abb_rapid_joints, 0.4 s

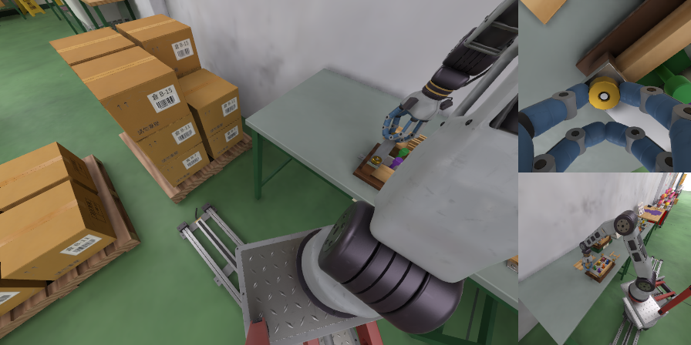R joints 50 28 110 7 48 131, 626 -363 96, 1 13 -99, -100 10 0, 21, tips 18 -18 146, 18 19 146, -18 6 142, -18 -5 142. Torso joints 381. Base. Camera 292 175 519, 54 -12 -83, -21 -98 0
MoveAbsJ [50.0,27.8,110.0,6.8,47.6,130.7], vmax, fine, tool0;
g_MoveTo 20.9;
Set_thumb [18.0,-18.3,146.5];
Set_index [18.4,18.5,146.2];
Set_middle [-18.4,5.7,141.8];
Set_ring [-18.4,-5.3,142.0];
Set_torso [380.8];
Set_base [0.0,0.0,0.0];

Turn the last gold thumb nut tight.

MoveAbsJ [50.5,26.9,111.7,10.6,42.6,167.8], vmax, fine, tool0;
g_MoveTo 6.4;
Set_thumb [18.4,-0.9,139.4];
Set_index [17.4,-6.5,135.2];
Set_middle [-18.4,-5.5,135.4];
Set_ring [-18.4,6.1,136.4];
